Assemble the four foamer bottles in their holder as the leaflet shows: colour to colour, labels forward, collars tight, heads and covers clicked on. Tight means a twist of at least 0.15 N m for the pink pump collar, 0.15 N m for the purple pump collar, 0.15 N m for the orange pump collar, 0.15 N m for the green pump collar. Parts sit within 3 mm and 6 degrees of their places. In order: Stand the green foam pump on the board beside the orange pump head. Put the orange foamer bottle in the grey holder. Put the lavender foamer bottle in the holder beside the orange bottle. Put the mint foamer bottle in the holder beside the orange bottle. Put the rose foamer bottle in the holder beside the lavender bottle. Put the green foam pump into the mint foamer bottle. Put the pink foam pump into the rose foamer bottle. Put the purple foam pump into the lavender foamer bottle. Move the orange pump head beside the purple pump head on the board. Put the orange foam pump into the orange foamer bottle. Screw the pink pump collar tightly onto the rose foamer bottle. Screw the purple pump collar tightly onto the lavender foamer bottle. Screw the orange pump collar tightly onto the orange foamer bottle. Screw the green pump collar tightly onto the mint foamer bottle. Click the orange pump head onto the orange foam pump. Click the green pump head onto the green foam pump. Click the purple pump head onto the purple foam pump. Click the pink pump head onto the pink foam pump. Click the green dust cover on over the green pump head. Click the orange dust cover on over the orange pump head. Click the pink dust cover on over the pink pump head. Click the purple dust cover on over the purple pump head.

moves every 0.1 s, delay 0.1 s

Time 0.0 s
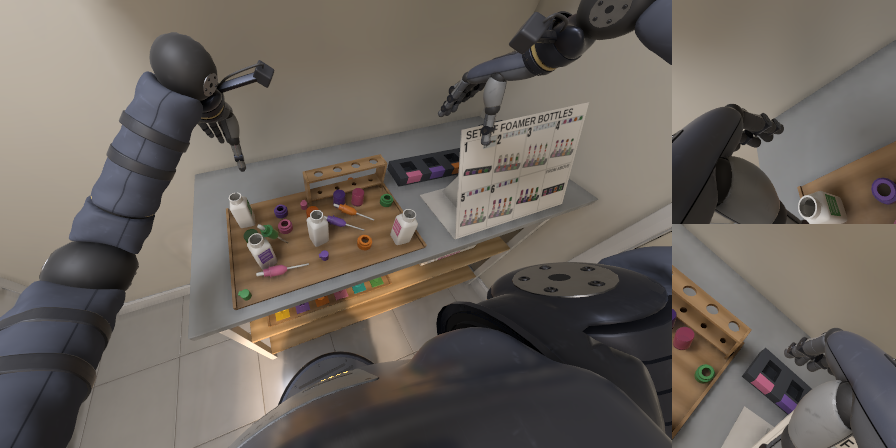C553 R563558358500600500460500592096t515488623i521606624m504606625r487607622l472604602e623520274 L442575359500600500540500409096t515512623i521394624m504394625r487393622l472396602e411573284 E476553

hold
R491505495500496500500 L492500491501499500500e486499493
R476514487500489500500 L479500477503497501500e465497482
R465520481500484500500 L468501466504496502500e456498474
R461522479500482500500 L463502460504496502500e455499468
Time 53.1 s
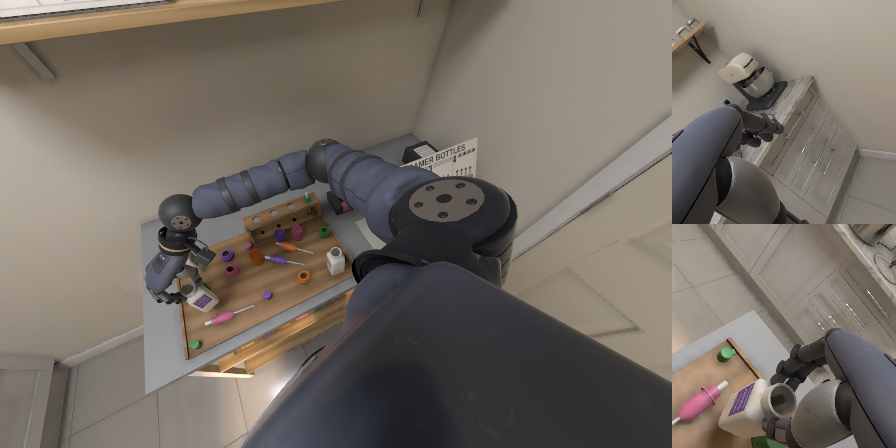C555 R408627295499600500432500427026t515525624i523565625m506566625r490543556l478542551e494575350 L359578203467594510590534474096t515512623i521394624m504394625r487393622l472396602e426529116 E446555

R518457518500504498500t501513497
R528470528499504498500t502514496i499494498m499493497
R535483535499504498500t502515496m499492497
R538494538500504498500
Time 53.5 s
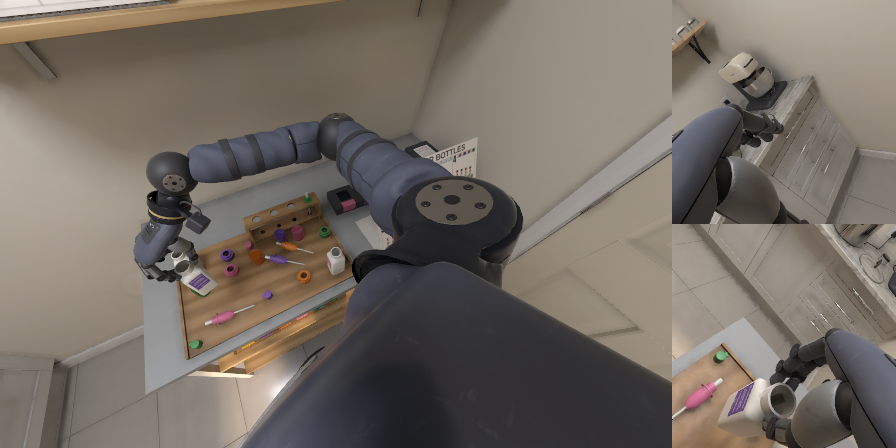C555 R417611305501600500428501431025t515525624i524565625m506566625r490543556l478542551e507568358 L359578203467594510590534474096t515512623i521394624m504394625r487393622l472396602e427529116 E446555

R539499539500503498500t501517496i498492498m500492497
R539500539500504498500t502519495i498491498m500491497
R538501538500504498500e548488505
R538500538500504499500
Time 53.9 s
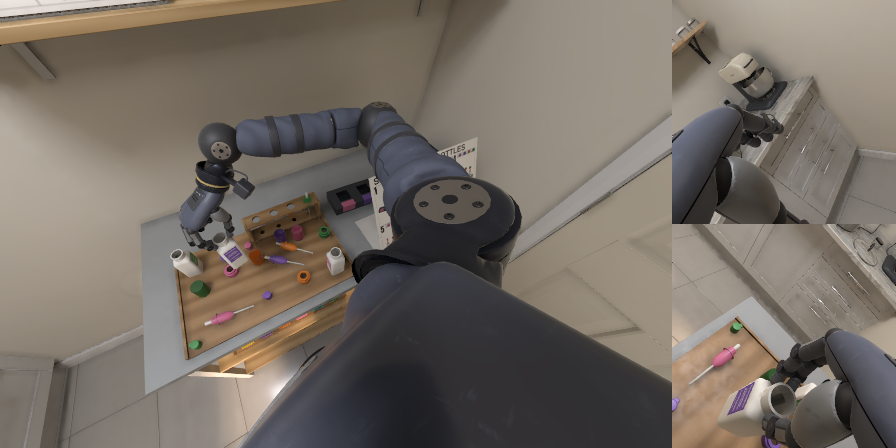C555 R432610320503600500424502434025t515525624i524565625m506566625r490543556l478542551e523566360 L359577203467594510590534474096t515512623i521394624m504394625r487393622l472396602e426529116 E446555

R538499539500504499500t501515496i499493498m500492497
R539500539500504498500t501511497i499494498m500493497
R539501539500504498500m500494498
R538500539500504498500i499495499
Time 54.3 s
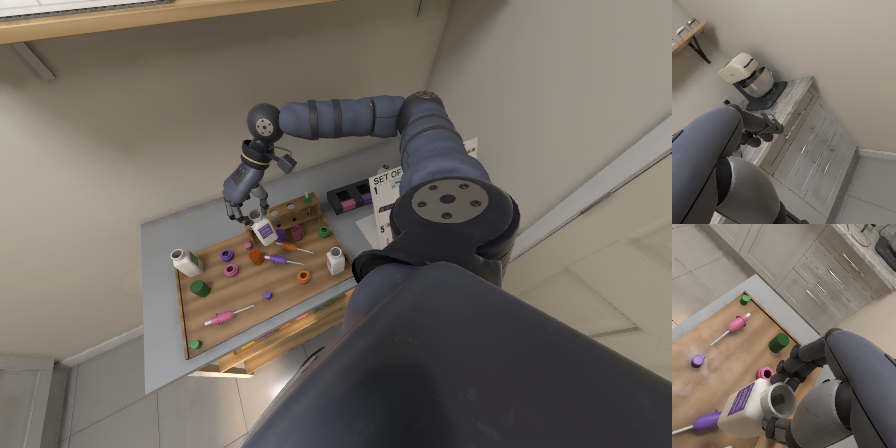C555 R452610339505600500420504440026t515525624i523565625m507566625r490543556l478542551e548559359 L359577203467594510590534474096t515512623i521394624m504394625r487393622l472396602e426529116 E446555

R538500538499503498500t501514497m499494498
R538500538499503498500t501515497i499494499m499493498
R539500539500504498500
R539500539500504498500t501513497
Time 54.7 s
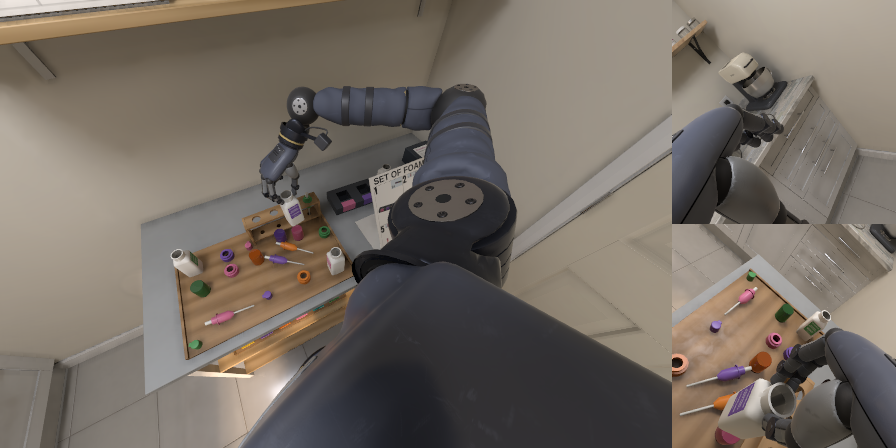C555 R469610356507600498417505444025t515526624i523566626m506566625r490543556l478542551e562554354 L359577203467594510590534474096t515512623i521394624m504394625r487393622l472396602e426529116 E446555

R538500539500504498500
R538500539500504498500t500511497m500493497
R538501538500504498500t500510498i500494499
R538500539500504498500m500494498
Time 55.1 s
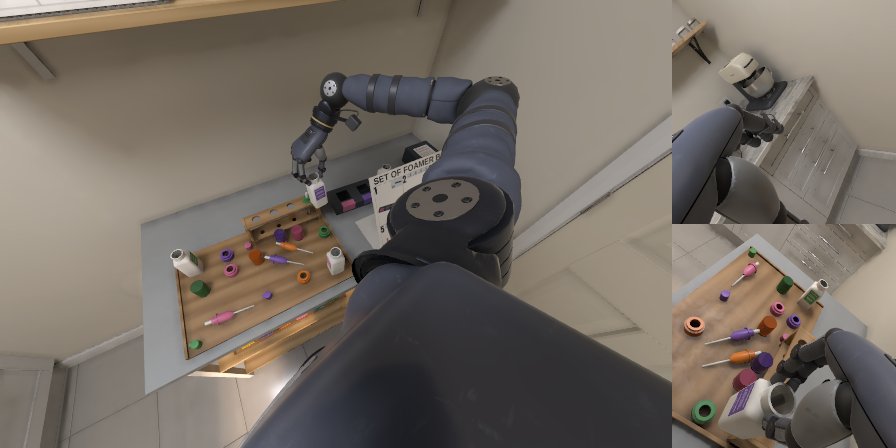C555 R486610373509600497414507450026t515525624i523565626m506566625r490543556l478542551e569550351 L359577203467594510590534474096t515512623i521394624m504394625r487393622l472396602e426529116 E446555

R539500539500504498500i500496498
R539500539500504499500m500495498
R539500539500504499500t501510498
R538501538500504498500t501511497i499496499
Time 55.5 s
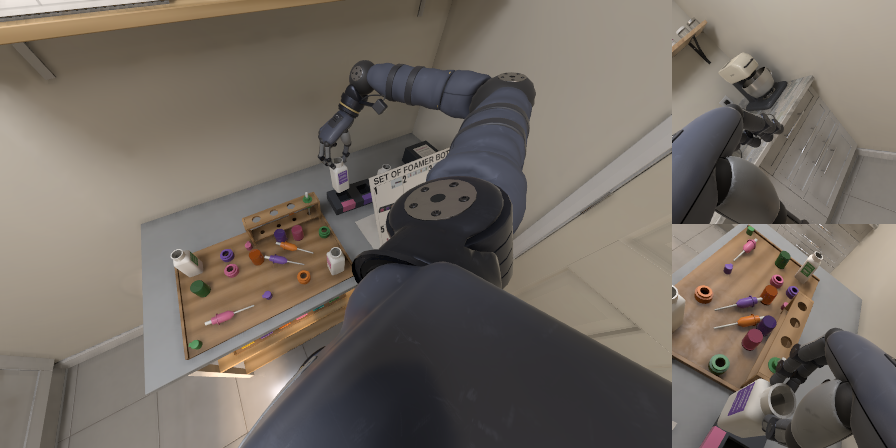C555 R504610390510599496411508455026t515525624i524565625m506566625r490543556l478542551e571549350 L359577203467594510590534474096t515512623i521394624m504394625r487393622l472396602e426529116 E446555

R537506537500504498500t501514497i499494499m500493498
R535515536500504498500t501517495i499493498m500492497
R528528529500503498500t502520495i498491498m500490497
R519541520500503498500m500489496e482513509
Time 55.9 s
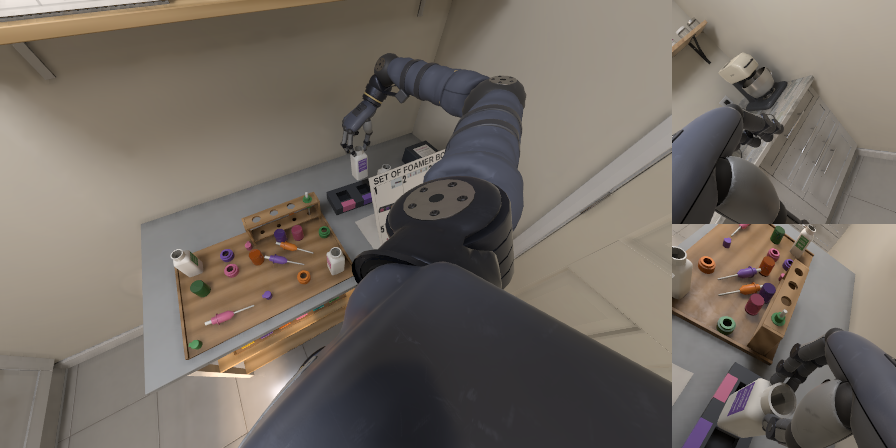C555 R520614406512599495409509461025t515526624i524565625m506566625r490543556l478542551e566553352 L359577203467594510590534474096t515512623i521394624m504394625r487393622l472396602e426529116 E446555

R510546511
R503540504t502518495m500490496
R501529500t501516496i499492498
R500513499t501515496i499493498m499491497
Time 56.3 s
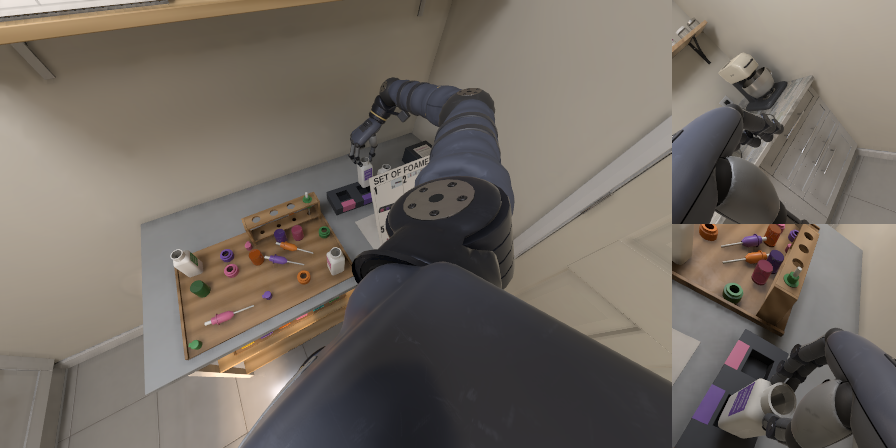C555 R524633410513599494408510462025t515526624i523565626m507566625r490543556l478542551e559559355 L359577203467594510590534474096t515512623i521394624m504394625r487393622l472396602e426529116 E446555

Rt501511497i500494498m499493497
Rt501509498i500496499m500494498
hold
Rt501512497i499496499m500494498
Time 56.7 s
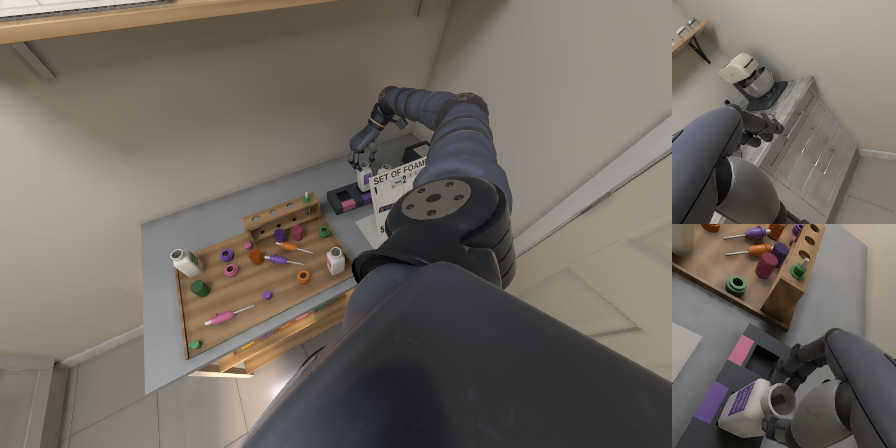C555 R524634410513599495408510462026t515525624i524565625m507566625r490543556l478542551e559559355 L359577203467594510590534474096t515512623i521394624m504394625r487393622l472396602e426529116 E446555

Ri499495499
R499502500501502500500
R499505500
R499506499
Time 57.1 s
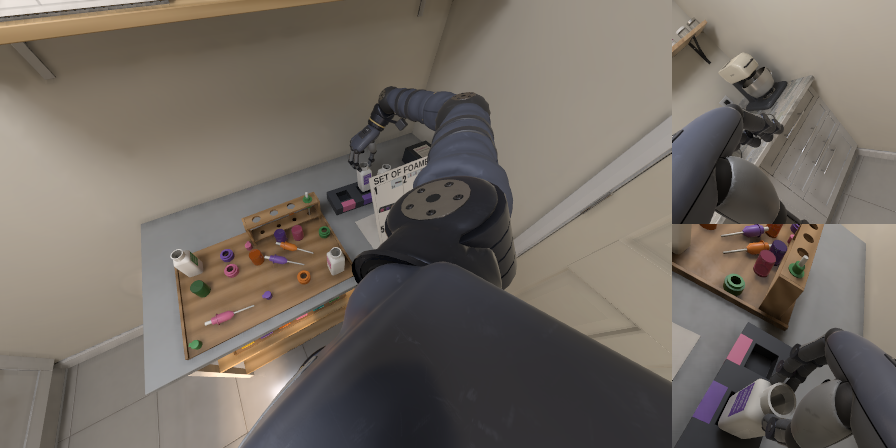C555 R524635410513599495407511464026t515525624i524565626m506566625r490543556l478542551e560559355 L359577203467594510590534474096t515512623i521394624m504394625r487393622l472396602e426529116 E446555

R499505499500501501500
R499504500
hold
R497501501
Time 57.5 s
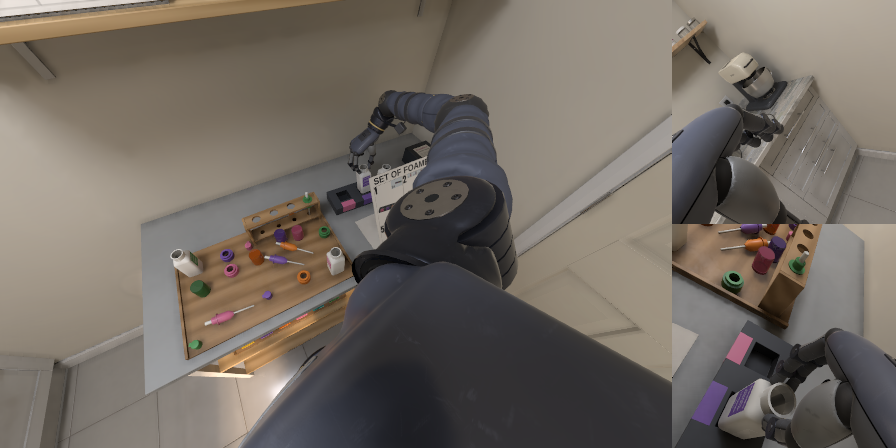C555 R523637410513599495407510465026t515525624i524565626m506566625r490543556l478542551e560560354 L359577203467594510590534474096t515512623i521394624m504394625r487393622l472396602e426529116 E446555

R495500502
R496501501
R498502500
R501503499501500501500
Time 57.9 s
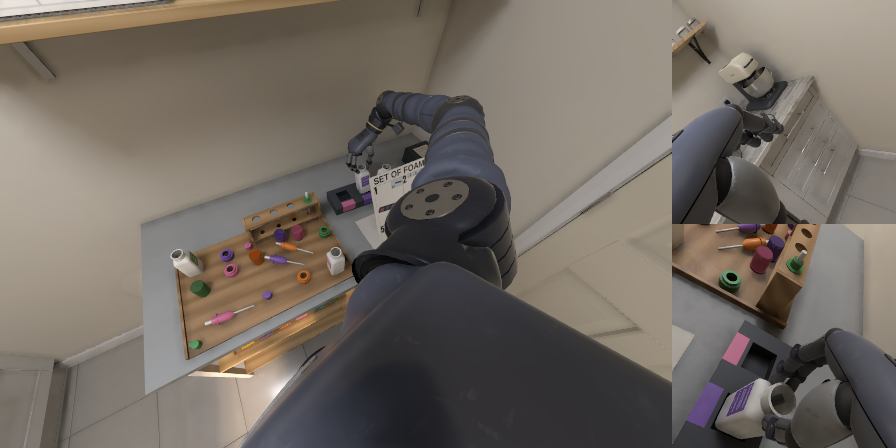C555 R522638410513599495407510465026t515525624i524565626m506566625r490543556l478542551e558561355 L359577203467594510590534474096t515512623i521394624m504394625r487393622l472396602e426529116 E446555

R503504499501500502500
R503503499501500502500
hold
hold
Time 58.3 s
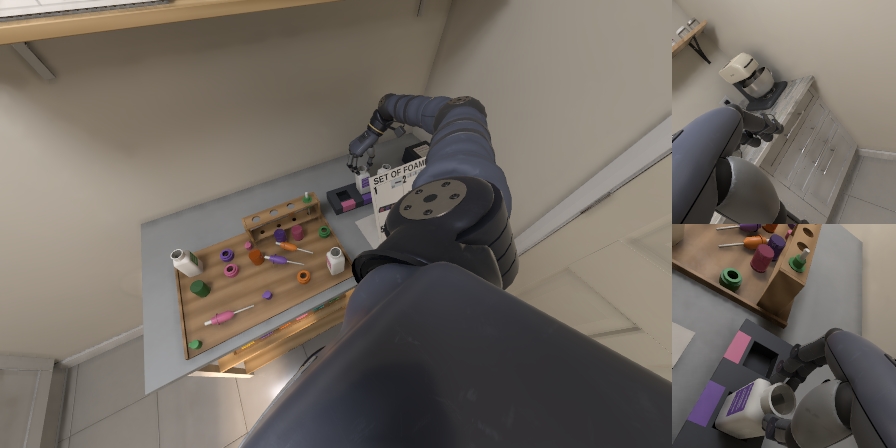C555 R522639410510599496407509465026t515525624i524565626m506566625r490543556l478542551e559561355 L359577203467594510590534474096t515512623i521394624m504394625r487393622l472396602e426529116 E446555

hold
R504503498501500503500
R508506497502500506500
R509507497502500507500
R507507497502500506500
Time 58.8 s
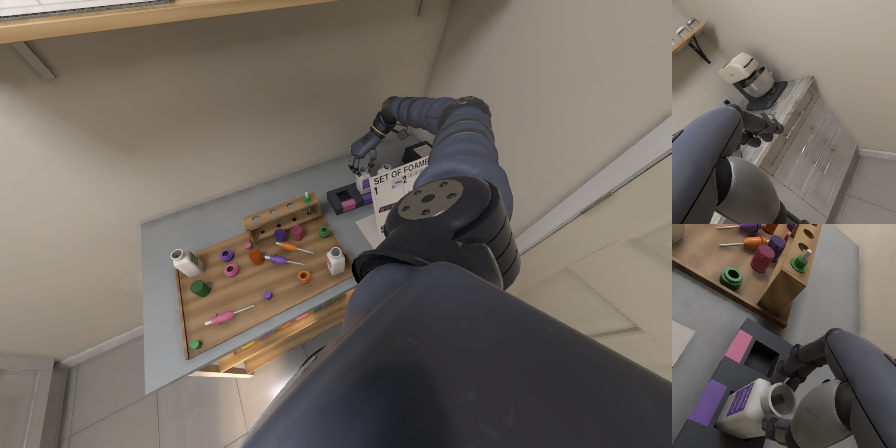C555 R524641409505600498406504465026t515525624i524565626m506566625r490543556l478542551e562561353 L359577203467594510590534474096t515512623i521394624m504394625r487393622l472396602e426529116 E446555

R505506498502500504500
R503506499501500503500
hold
hold
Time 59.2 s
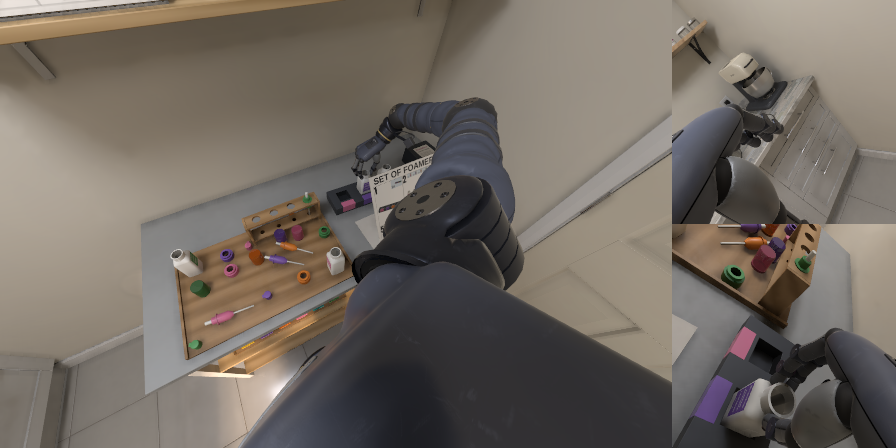C555 R526644409499600500406499465026t515525624i524565626m506566625r490543556l478542551e563561353 L359577203467594510590534474096t515512623i521394624m504394625r487393622l472396602e426529116 E446555

Rm500493497
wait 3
Rt500506499i499497499m500497499
Rt500501500i500501500m500500501
Rt500499500i500502500m500501500
Rt500497500i500503500m500503500
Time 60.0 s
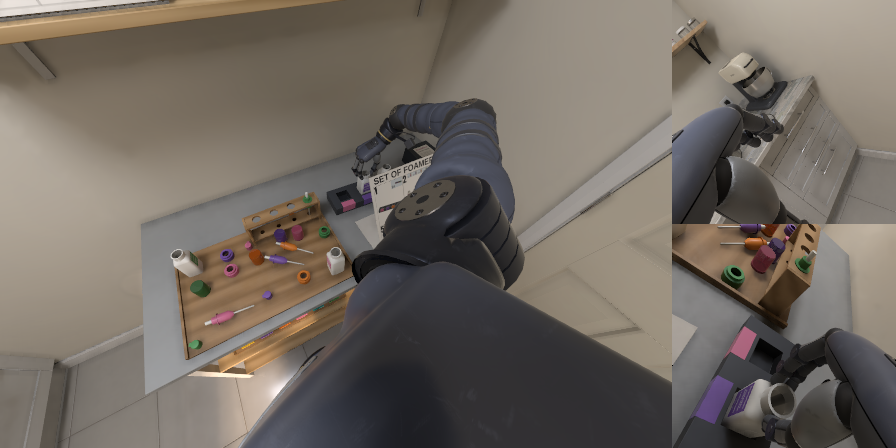C555 R526644409499600500406499465028t515524624i524567626m507567626r490543556l478542551e563561353 L359577203467594510590534474096t515512623i521394624m504394625r487393622l472396602e426529116 E446555

Rt500496500i500504500m500504499
Rt500492500i500510500m500509500r500499502l500499501
Rt500485500i500517500m500516500r500498504l500500503
Rt500488500i500515500m500514500r500499503l500499504
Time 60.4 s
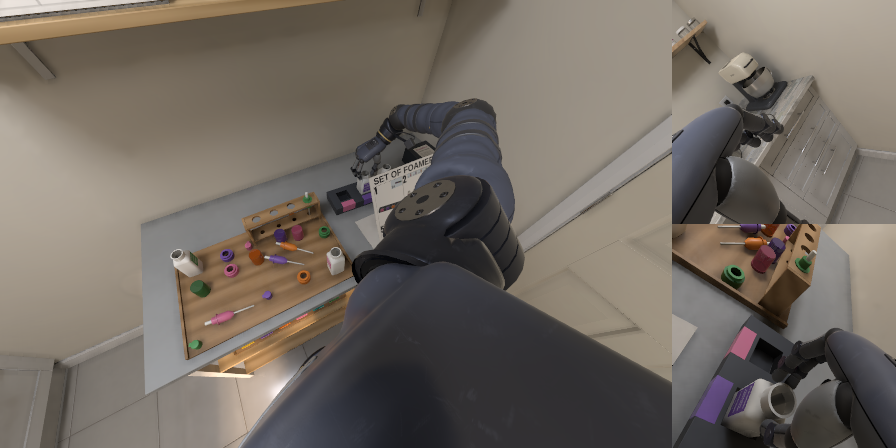C555 R526644409499600500406499465047t515515624i524577626m507577625r490542558l478541552e563561353 L359577203467594510590534474096t515512623i521394624m504394625r487393622l472396602e426529116 E446555

Rr500499506l501497504
Rl501498505
Rr500499505
Rr500500502
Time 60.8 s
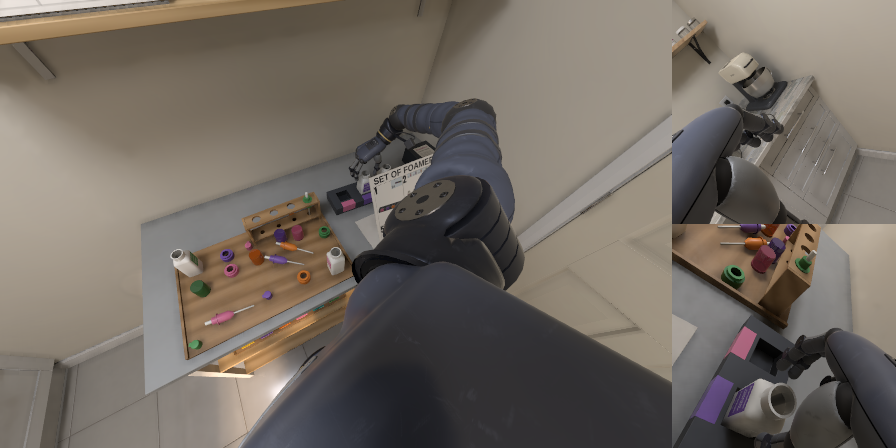C555 R526644409499600500406499465063t515508624i524586626m507585625r490540564l479539558e563561353 L359577203467594510590534474096t515512623i521394624m504394625r487393622l472396602e426529116 E446555

Rr500500502l500500501
Rl500500501
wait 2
R500490499
R499472499
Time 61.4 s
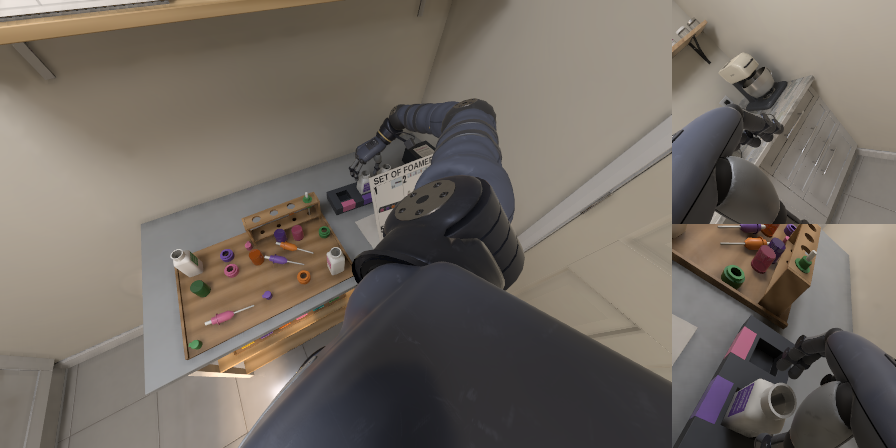C555 R526642408499600500406499465063t515507624i524586626m507585625r490540566l478539559e564560352 L359577203467594510590534474096t515512623i521394624m504394625r487393622l472396602e426529116 E446555

R491461494500502500500
R478462486500506500500
R465472480500509500500
R458485476500510500500
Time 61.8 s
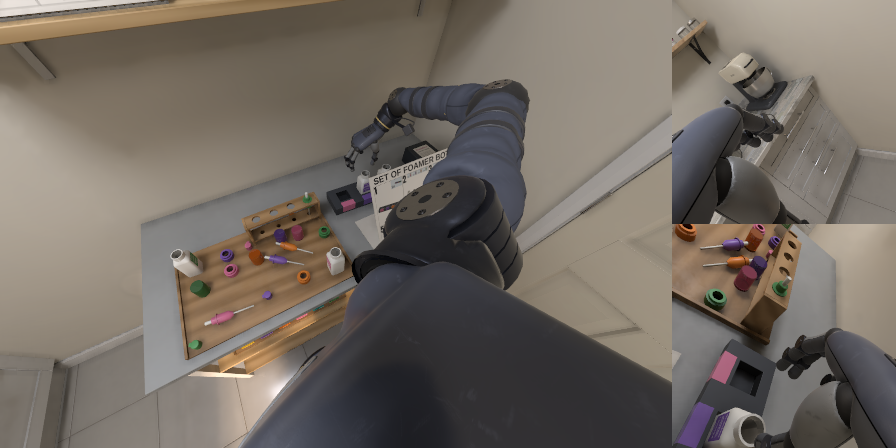C555 R517627404499600501404500473063t515507624i524586626m507585625r490540566l478539559e572550349 L359577203467594510590534474096t515512623i521394624m504394625r487393622l472396602e426529116 E446555

R455495474500510500500
R454499474500510500500
R454500474499510501500
R454499473500510501500
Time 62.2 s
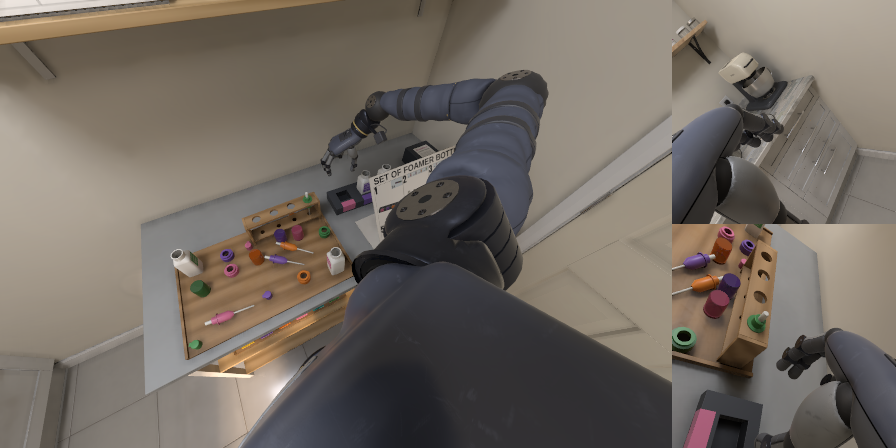C555 R497626392500600501401500488063t515507624i524586626m507585625r490540566l478539559e573548348 L359577203467594510590534474096t515512623i521394624m504394625r487393622l472396602e426529116 E446555

R454500473500510500500
R454500473500510500500
R454499474500510501500
R454500473499510501500
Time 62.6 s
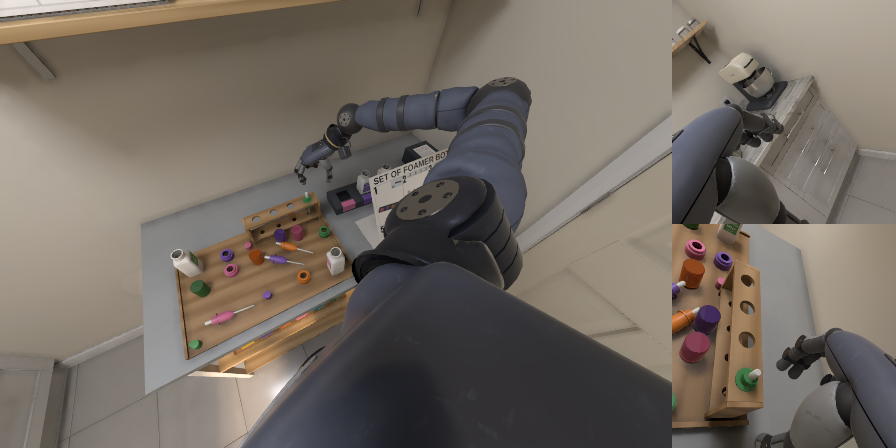C555 R477626380500600501400500503063t515507624i524586626m507585625r490540566l478539559e569553351 L359577203467594510590534474096t515512623i521394624m504394625r487393622l472396602e426529116 E446555

R454500473499510500500e478516511
R455499474500510500500
R454499474501510500500
R454500473500510500500
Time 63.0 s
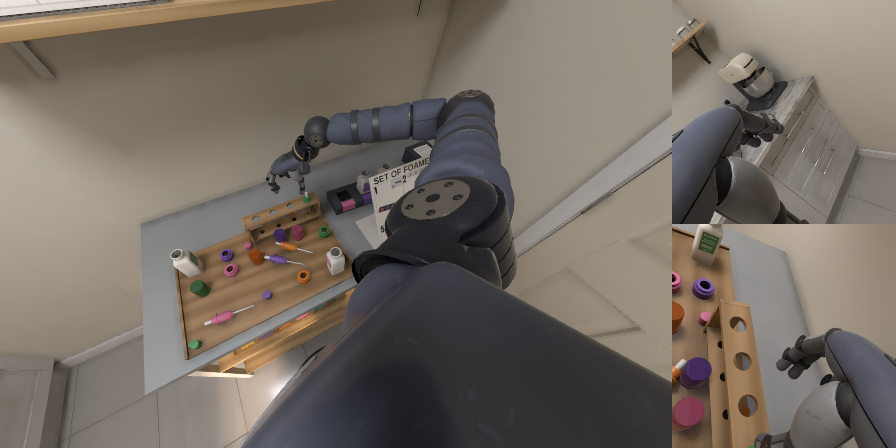C555 R456626369500600500401500517063t515507624i524586626m507585625r490540566l478539559e557560355 L359577203467594510590534474096t515512623i521394624m504394625r487393622l472396602e426529116 E446555

R454500474500511500500
R455500474500511500500
R455500474500510500500
R454500474500510500500
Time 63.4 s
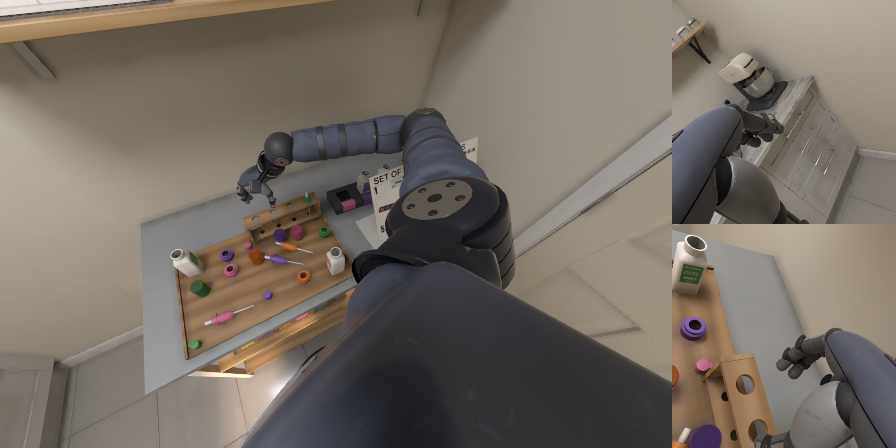C555 R439626358500600500405500531063t515507624i524586626m507585625r490540566l478539559e544568358 L359577203467594510590534474096t515512623i521394624m504394625r487393622l472396602e426529116 E446555

R454500473500510500500
R454499473500510500500
R455499474501510500500e447512491
R455500474501510501500
